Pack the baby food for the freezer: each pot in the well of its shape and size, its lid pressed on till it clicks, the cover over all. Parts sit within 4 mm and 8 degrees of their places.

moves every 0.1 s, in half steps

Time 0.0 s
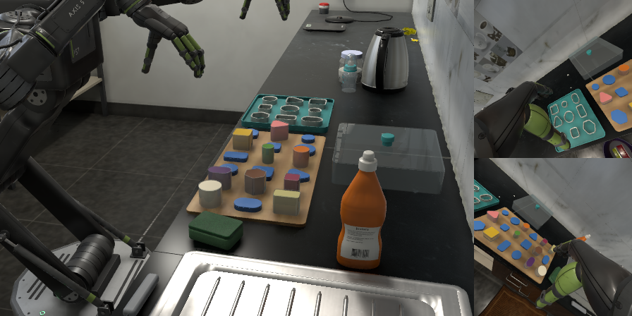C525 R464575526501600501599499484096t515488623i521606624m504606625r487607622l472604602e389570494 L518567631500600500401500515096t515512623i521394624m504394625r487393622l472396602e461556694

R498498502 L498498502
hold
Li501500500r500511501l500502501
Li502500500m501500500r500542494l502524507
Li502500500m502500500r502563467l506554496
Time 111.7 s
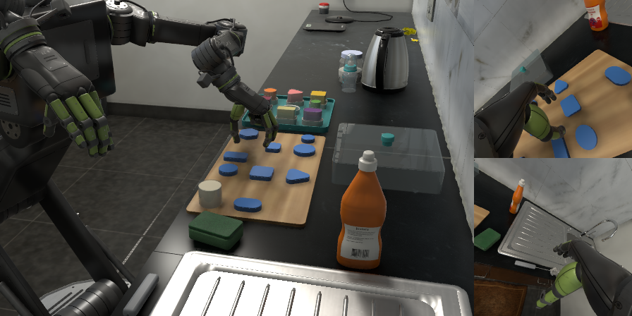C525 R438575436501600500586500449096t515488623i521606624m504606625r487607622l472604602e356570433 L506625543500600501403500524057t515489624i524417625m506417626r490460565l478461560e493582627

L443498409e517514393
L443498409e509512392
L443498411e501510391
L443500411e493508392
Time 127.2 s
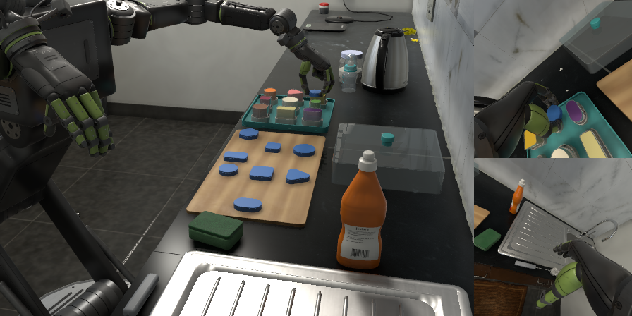C525 R438575436501600500586500449096t515488623i521606624m504606625r487607622l472604602e356571433 L556623632500600501403499524028t515474624i524433625m506429625r490458556l478458551e465568670

L513500563t502471490i498512497m499517494
L508504545r500499500
L504508530t501479494i499508498m500514495
L500506514t500480494i499507498m501513495
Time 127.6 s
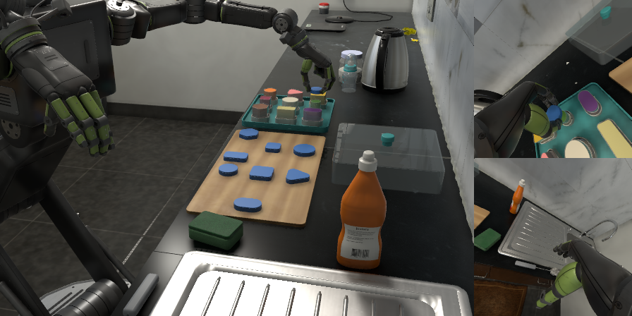C525 R438575436501600500586500449096t515488623i521606624m504606625r487607622l472604602e356571433 L558625641500600501403499525028t515475624i523433625m506429625r490457556l478458551e464568671

L499502504
Lm500513496
hold
hold
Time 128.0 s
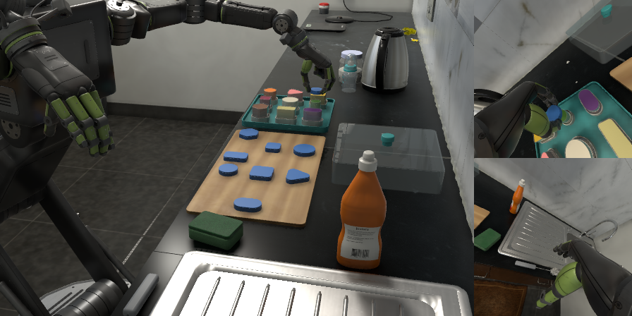C525 R438575436501600500586500449096t515488623i521606624m504606625r487607622l472604602e356571433 L558625641500600501403499524029t514475624i523433625m506429626r490457556l478458551e464568671

hold
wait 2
L498518498500500498500
L497536496
L498532498
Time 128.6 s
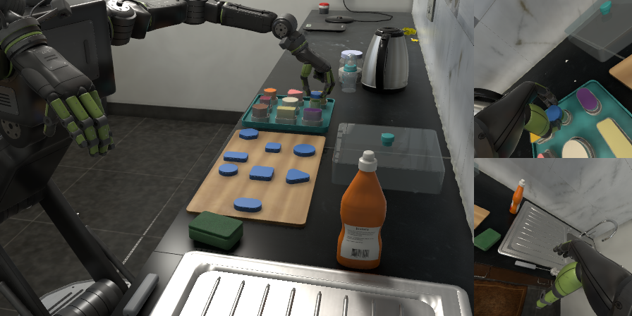C525 R438575436501600500586500449096t515488623i521606624m504606625r487607622l472604602e356571433 L558629641500600501403500524029t514474624i523433625m506429626r490457556l478458551e464569671

L498516500
L496510501
L496508499
hold
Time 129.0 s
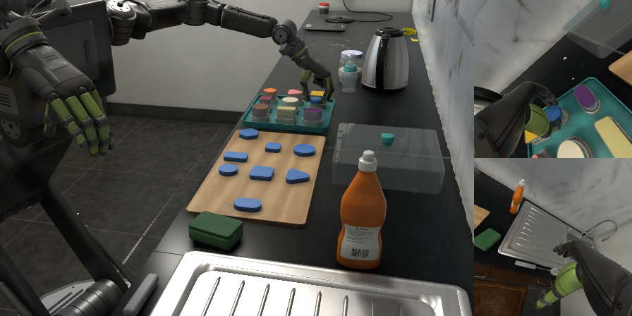C525 R438575436501600500586500449096t515488623i521606624m504606625r487607622l472604602e356571433 L558632641500600501403500524029t514474624i523433625m506429626r490457556l478458551e464569670

hold
Lt502480494m499514495
hold
L498498500
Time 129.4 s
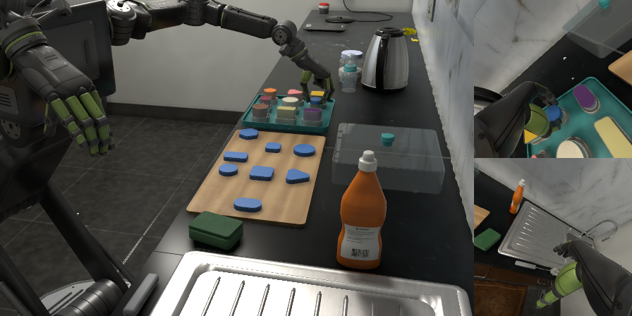C525 R438575436501600500586500449096t515488623i521606624m504606625r487607622l472604602e356571433 L558633641500600501403500524028t515474624i523433625m506429625r490457556l478458551e464569670

L498506500
L498514500
L498518498
L496520501t502476493i499508498m500514495
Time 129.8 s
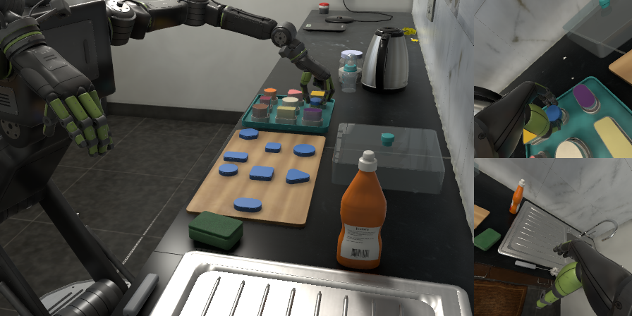C525 R437575436501600500586499449096t515488623i521606624m504606625r487607622l472604602e356571433 L558634641501600501403501524028t515475624i523434625m505430625r490457556l478458551e465570670

L496520501t502473492i499509498m500515495
L498518500t502471490i499511497m500517494
hold
Li499510497
L498516500t501477493i499507498m500513496
L496508501t500492499i499502500m500505499
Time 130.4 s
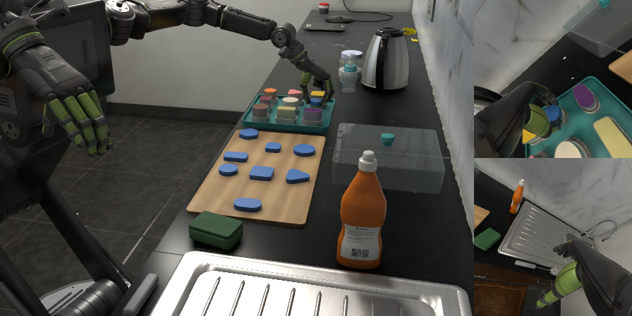C525 R437575436501600500586499449096t515488623i521606624m504606625r487607622l472604602e356571433 L558634641502600501403501524028t515475624i524434624m505430625r490457556l478458551e465570670

L496500501t500501500i500499500m500499500
L498498500t500503500i500497500m500498500
L498500500t500503500i500497500m500497500
hold
